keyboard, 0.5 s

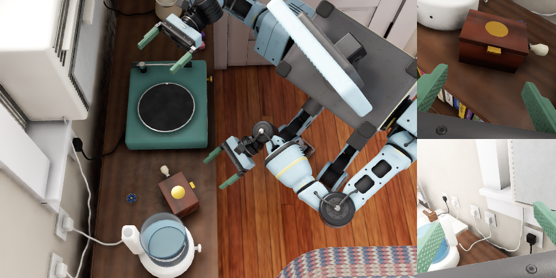R -163 980 739, -66 7 -75, -75 -7 66, 110. L -11 1323 535, -76 49 -43, -49 0 87, 92. Camera 1406, -2 90 44, 100 2 0

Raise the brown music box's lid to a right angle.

L> a24 f15 s9 x64
